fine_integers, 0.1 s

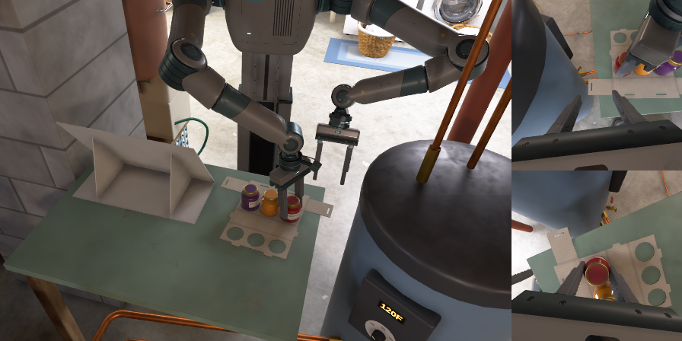R 565 99 32, 10 11 -99, 72 -69 0, 57. L 480 214 92, 46 -9 -88, -18 -98 1, 74. Base. Camera 1425 -8 951, -75 -1 -67, -4 100 3
56548,9852,3209,-28317,-12031,-2044,5672,48040,21385,9193,29896,-2631,7443,7449,0,0,0

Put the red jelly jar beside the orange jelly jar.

56617,9822,3104,-28319,-12033,-2026,7472,48070,21386,9188,29895,-2630,7439,7449,-1,-1,3
